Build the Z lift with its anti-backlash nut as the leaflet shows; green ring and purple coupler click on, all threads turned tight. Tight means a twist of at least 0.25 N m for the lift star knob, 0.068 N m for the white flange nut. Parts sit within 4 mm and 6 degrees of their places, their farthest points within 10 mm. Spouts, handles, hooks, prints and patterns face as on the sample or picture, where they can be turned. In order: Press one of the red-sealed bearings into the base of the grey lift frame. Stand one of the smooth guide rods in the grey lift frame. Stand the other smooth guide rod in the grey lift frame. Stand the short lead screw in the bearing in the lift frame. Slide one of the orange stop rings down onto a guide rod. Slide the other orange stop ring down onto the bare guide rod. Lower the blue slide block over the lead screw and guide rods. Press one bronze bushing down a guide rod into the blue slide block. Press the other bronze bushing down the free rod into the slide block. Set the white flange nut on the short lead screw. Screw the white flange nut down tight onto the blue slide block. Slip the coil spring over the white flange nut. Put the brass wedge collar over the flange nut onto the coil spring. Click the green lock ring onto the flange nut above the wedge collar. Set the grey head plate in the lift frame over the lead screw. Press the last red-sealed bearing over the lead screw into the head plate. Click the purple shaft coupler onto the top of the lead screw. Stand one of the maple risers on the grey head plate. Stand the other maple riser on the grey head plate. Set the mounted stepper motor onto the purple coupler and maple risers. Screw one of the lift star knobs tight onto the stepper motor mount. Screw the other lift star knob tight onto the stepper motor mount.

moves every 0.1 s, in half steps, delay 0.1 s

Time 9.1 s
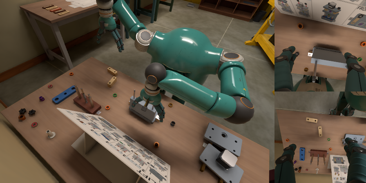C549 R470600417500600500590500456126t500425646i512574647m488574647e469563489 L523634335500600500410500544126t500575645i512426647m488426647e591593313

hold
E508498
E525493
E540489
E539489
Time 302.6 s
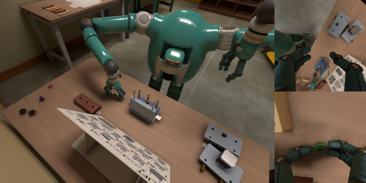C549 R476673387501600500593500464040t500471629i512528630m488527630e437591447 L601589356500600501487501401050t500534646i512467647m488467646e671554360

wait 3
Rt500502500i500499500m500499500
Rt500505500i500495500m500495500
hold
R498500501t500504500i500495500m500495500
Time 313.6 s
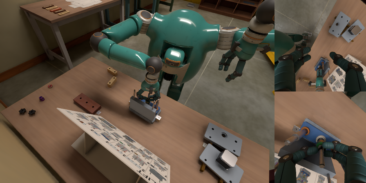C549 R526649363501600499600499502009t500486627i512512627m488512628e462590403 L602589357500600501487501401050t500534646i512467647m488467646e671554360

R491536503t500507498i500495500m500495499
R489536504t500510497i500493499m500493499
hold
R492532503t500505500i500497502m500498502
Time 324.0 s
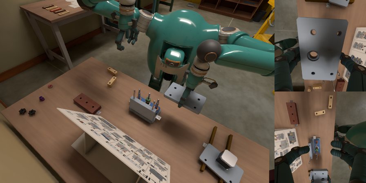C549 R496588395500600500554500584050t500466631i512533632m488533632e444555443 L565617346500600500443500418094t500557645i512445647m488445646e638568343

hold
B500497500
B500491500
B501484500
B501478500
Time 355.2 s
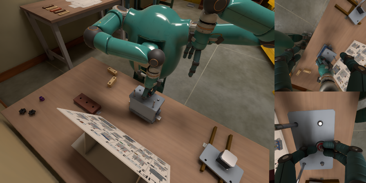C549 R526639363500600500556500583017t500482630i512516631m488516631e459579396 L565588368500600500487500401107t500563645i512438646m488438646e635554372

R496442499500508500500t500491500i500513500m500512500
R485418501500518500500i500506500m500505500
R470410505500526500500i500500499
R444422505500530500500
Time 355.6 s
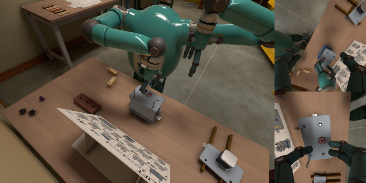C549 R523623363500600500566501575037t500473630i512527631m488526631e456570398 L565588368500600500487500401107t500563645i512438646m488438646e635554372

R417442507502532499500
R400470507502530499500i500499500
R392496508500530500500
R394514507500530500500
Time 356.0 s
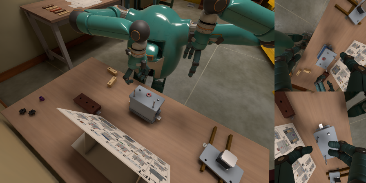C549 R502615365500600500582500557036t500473630i512526630m488526631e440566406 L565588368500600500487500401107t500563645i512438646m488438646e635554372

R394524507502530499500
R396532506503530501500
R396536506501530502500
R398536507500530500500
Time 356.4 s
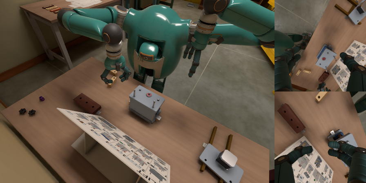C549 R479621366500600500593500537036t500473630i512526630m488526631e424570417 L565588368500600500487500401107t500563645i512438646m488438646e635554372

R396538508500530500500
R396538508500530500500
R398536506500530500500
R396536506500530500500
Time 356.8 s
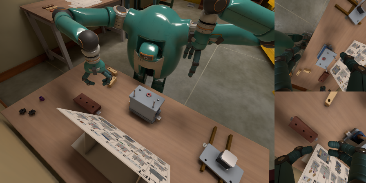C549 R458628368500600500599500517036t500473630i512526630m488526631e415573427 L565588368500600500487500401107t500563645i512438646m488438646e635554372

R398536506500530500500
R396536506500532500500
R396536506500532500500
R398536506500530500500
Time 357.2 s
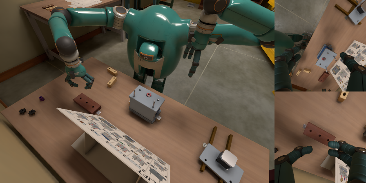C549 R435636370501600500600499493036t500473630i512526630m488526631e408576438 L565588368500600500487500401107t500563645i512438646m488438646e635554372

R396536506500530500500
R396536506501530502500
R398536506501530502500
R398536506500530500500
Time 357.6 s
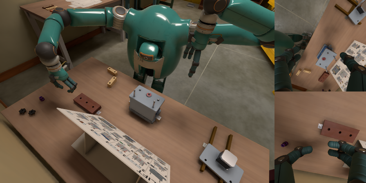C549 R412644371500600501596500470036t500473630i512526630m488526631e405579445 L565589368500600500487500401107t500563645i512438646m488438646e635554372

R396534506498530501500
R398534506498530501500
R398536506500530500500
R398536506500530500500
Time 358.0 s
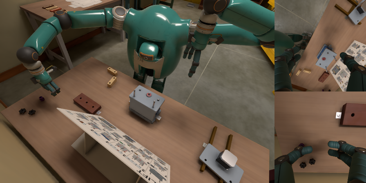C549 R389652373501600500586499449036t500473630i512526630m488526631e404583446 L565588368500600500487500401107t500563645i512438646m488438646e635554372

R406532505499528503500
R422526503499522503500
R445518501501516502500
R473508501
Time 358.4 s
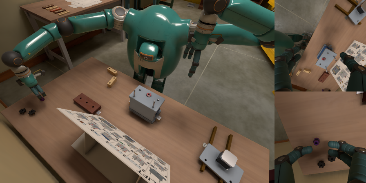C549 R370659374501600500575499434036t500473630i512526630m488526631e407589439 L565589368500600500487500401107t500563645i512438646m488438646e635554372

hold
hold
hold
R498516501498500501500
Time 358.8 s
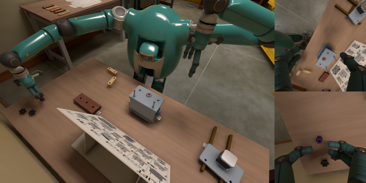C549 R368659375500600501574500432036t500473630i512526630m488526631e409590436 L565589368500600500487500401107t500563645i512438646m488438646e635554372

R498532501
R499542503
R499542503
R499534503
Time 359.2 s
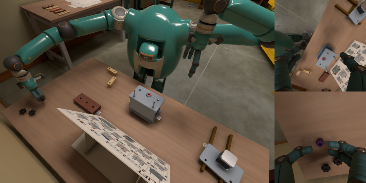C549 R368667375500600500574500432036t500473630i512526630m488526631e409595436 L565589368500600500487500401107t500563645i512438646m488438646e635554372

R500522500
R500512500
hold
hold
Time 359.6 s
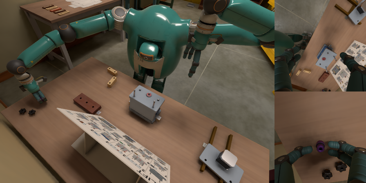C549 R368670375500600500574500432036t500473630i512526630m488526631e410596435 L565589368500600500487500401107t500563645i512438646m488438646e635554372

hold
Rt500505499i500495500m500495499
hold
Rt500504500i500495500m500495500
Rt500502500i500495500m500495500
Rt500502500i500495500m500495500
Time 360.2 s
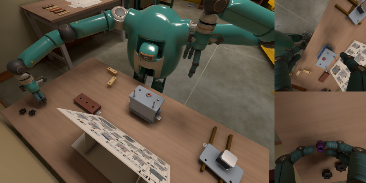C549 R368670375500600500574500432025t500478630i512520630m488520631e410596435 L565589368500600500487500401107t500563645i512438646m488438646e635554372

Rt500503500i500495500m500495500
Rt500503500i500495500m500495500
Rt500504500i500495500m500495500
Rt500504500i500495500m500495500
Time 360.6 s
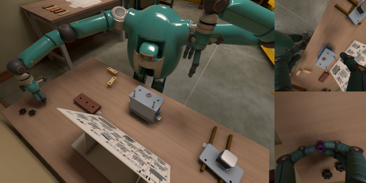C549 R368670375500600500574500432016t500481630i512514630m488514631e410596435 L565589368500600500487500401107t500563645i512438646m488438646e635554372

Rt500504500i500495500m500495500
Rt500504500i500495500m500495500
Rt500499500i500500499m500495500
Ri500501500m500495500
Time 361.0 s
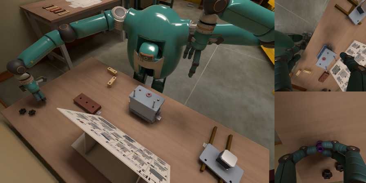C549 R368670375500600500574500432009t500484630i512511631m488509631e410596435 L565589368500600500487500401107t500563645i512438646m488438646e635554372

Rt500502498i500498499m500499499
Rt500506497i500496498m500499498
Rt500505498i500497499m500501499
Ri500497499m500499499
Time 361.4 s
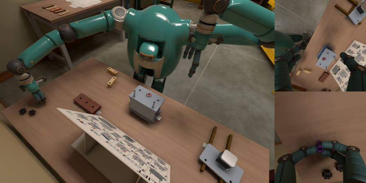C549 R368670375500600500574500432008t500485629i512511631m488509630e410596435 L565589368500600500487500401107t500563645i512438646m488438646e635554372

hold
hold
R502484499500498500500i500496498
R506466500500494500500m500497498
R527452499500486500500
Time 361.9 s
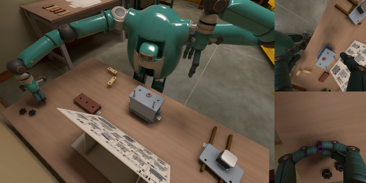C549 R368669375500600500574500433008t500485629i512511631m488509631e409595436 L565589368500600500487500401107t500563645i512438646m488438646e635554372

R555450499500478500500
R578454497500474500500t500504499i500495498e481458541
R594462495502472499500
R600468495502472499500m500496498
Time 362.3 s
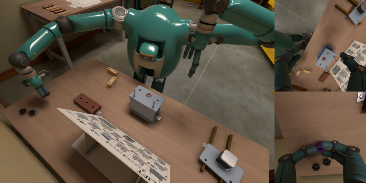C549 R379659374500600500583500444008t500485629i512511631m488509630e405588444 L565589368500600500487500401107t500563645i512438646m488438646e635554372

R600470495502472499500i500495497
R600466493499472498500
R600466493499470498500
R600468493502470499500
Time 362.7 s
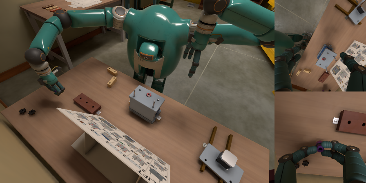C549 R401651373500600500593500463008t500485629i512510631m488509631e404582447 L565589368500600500487500401107t500563645i512438646m488438646e635554372

R600468493502472499500
R599468491499472498500
R598468494499472498500
R598468494502470499500
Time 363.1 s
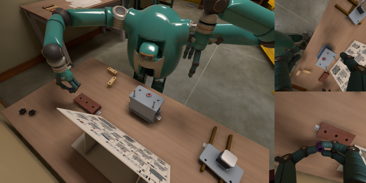C549 R423644371500600500599500485008t500485629i512510631m488509631e405580444 L565589368500600500487500401107t500563645i512438646m488438646e635554372

R598468494502470499500e519484459
R597468492500472500500
R598468494500472500500
R600464493500472500500
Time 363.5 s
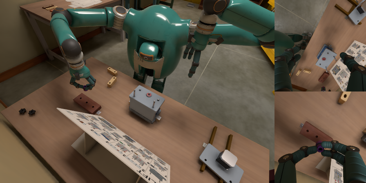C549 R447636369500600500600500510008t500485629i512510631m488509631e411576433 L565589368500600500487500401107t500563645i512438646m488438646e635554372

R598466494502472499500
R597468492502470499500
R599468491500470500500
R597468492499472498500
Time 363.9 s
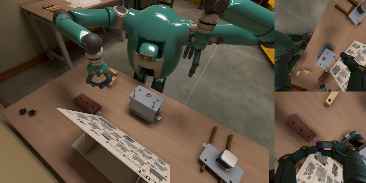C549 R469628368500600500595500532008t500485629i512510631m488509631e420573421 L565589368500600500487500401107t500563645i512438646m488438646e635554372

R600466493499472498500
R598466494500472500500
R597468492500472500500
R599470491500472500500
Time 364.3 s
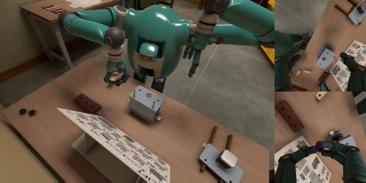C549 R491621366500600500586500551008t500485629i512510631m488509631e434570409 L565589368500600500487500401107t500563645i512438646m488438646e635554372

R600472493500472500500
R602482493499470498500
R602498493499470498500i500494496
R589526493500472500500
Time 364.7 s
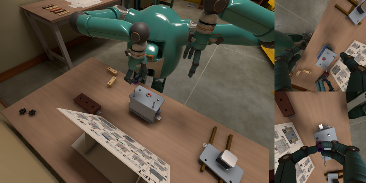C549 R514616364500600500572500569008t500485629i512510631m488509631e451567400 L565589368500600500487500401107t500563645i512438646m488438646e635554372

R570552494500474500500
R541560496499478498500
R516552498499484498500
R504530501
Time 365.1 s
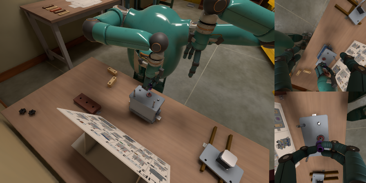C549 R527627363500600500558500581008t500485629i512510631m488509631e459574396 L565589368500600500487500401107t500563645i512438646m488438646e635554372

R500510500
hold
hold
hold
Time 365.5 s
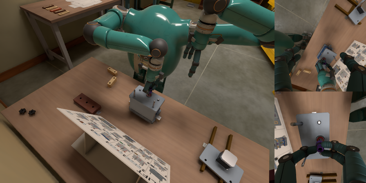C549 R527629363501600500557499582008t500485629i512510631m488509631e459574396 L565589368500600500487500401107t500563645i512438646m488438646e635554372

R498510501502500499500
R499518503503500497500
R499514503
R500504500
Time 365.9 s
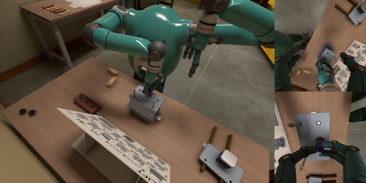C549 R527632364502600502557497582008t500485629i512510631m488509631e458576396 L565589368500600500487500401107t500563645i512438646m488438646e635554372

hold
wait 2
R500504500
R500508500
R500508500
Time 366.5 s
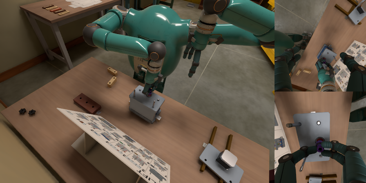C549 R527633364502600502557497582008t500485629i512510631m488509631e458577396 L565589368500600500487500401107t500563645i512438646m488438646e635554372

R500508500
R499510498
R499508498
R500504500
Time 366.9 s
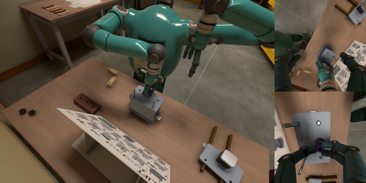C549 R527634364502600502557497582008t500485629i512510631m488509630e458578396 L565589368500600500487500401107t500563645i512438646m488438646e635554372

hold
hold
hold
R500504500
R500512500
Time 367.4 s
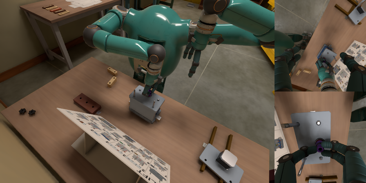C549 R527635364502600502557498582008t500485629i512510631m488509630e458578396 L565589368500600500487500401107t500563645i512438646m488438646e635554372

R498518501
R498520501
R496526501
R496532501t500503501i500494497
